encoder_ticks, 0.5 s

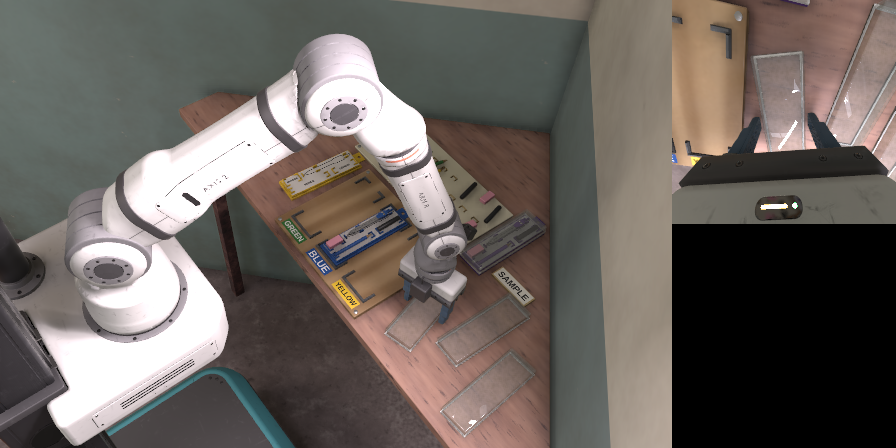R joints 28 49 110 0 21 -41, 497 -229 20, -1 0 -100, 23 -97 0, 67. Torso joints 572. Base. Camera -39 -668 1151, 36 49 -80, 80 -60 0
2362,2607,3299,2045,2290,1583,67,572,0,0,2048

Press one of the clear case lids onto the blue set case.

2362,2607,3301,2045,2288,1584,49,572,0,0,2048
